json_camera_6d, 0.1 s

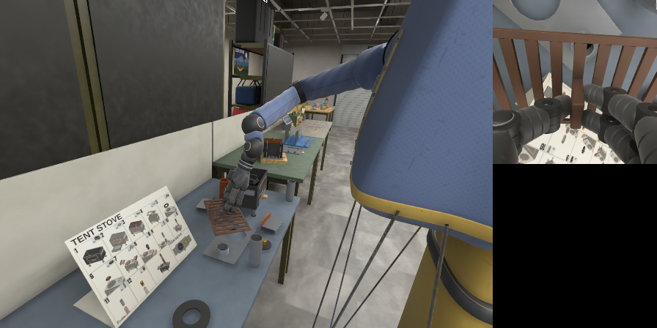R -82 174 972, -41 89 19, 33 34 -88, 6, tips 0 -13 176, 15 16 178, -15 16 178. Base. Camera 721, 5 -94 -34
{"arm": {"position": [-0.082, 0.174, 0.972], "rotation": [0.850, 0.305, 0.430, 0.326, 0.337, -0.883], "gripper": 0.006, "thumb": [0.000, -0.013, 0.176], "index": [0.015, 0.016, 0.178], "middle": [-0.015, 0.016, 0.178]}, "base": [0.000, 0.000, 0.000]}

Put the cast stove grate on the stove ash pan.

{"arm": {"position": [-0.068, 0.140, 1.015], "rotation": [0.897, 0.381, 0.225, 0.088, 0.343, -0.935], "gripper": 0.000, "thumb": [0.000, 0.012, 0.163], "index": [0.015, -0.004, 0.169], "middle": [-0.015, -0.004, 0.169]}, "base": [0.000, 0.000, 0.000]}
